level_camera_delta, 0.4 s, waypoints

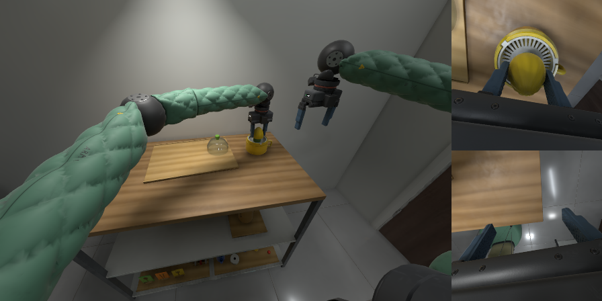R 320 240 516, 0 100 0, 97 0 26, 110. L 169 384 703, 0 100 1, 96 0 26, 56. Camera 488, 0 57 82, 100 0 0

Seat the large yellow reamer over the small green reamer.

R500500500500500500500 L499507500499500499491
